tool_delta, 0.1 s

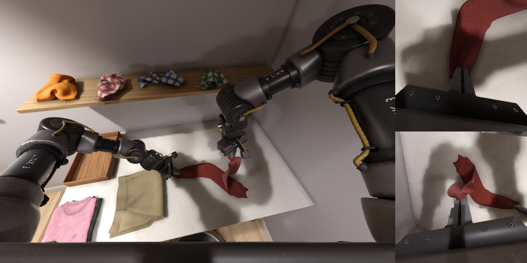R 152 497 312, 20 98 4, -82 19 -54, 4. L -113 715 329, 48 87 12, 23 1 -97, 4. Base. Head 0 48. Camera 1527, 0 74 67, 100 0 0

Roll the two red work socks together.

R493507505500500495496 L500500500500500500502 B500500500 E501500
